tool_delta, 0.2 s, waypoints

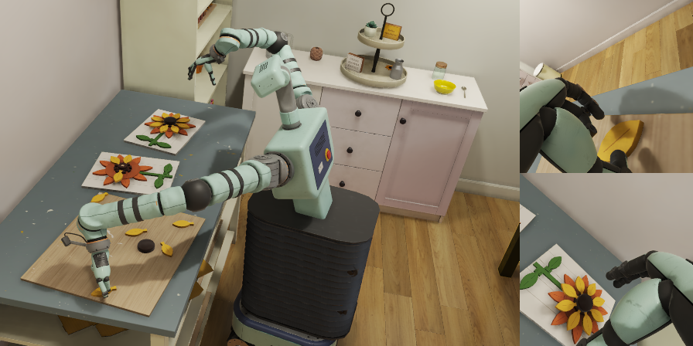R -134 874 1897, 0 100 0, -94 0 34, 81, tips 13 -10 103, 18 89 104, 3 90 105. L -326 1150 1062, 1 100 -1, -49 1 87, 25, tips 13 -13 90, 14 -65 91, 5 -37 62. Base. Camera 1173, 6 56 83, 100 -10 0

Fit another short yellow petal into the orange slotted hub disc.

R500500500t500500500 L499503502500500502499t500500500i500500500m500500500 B500500500
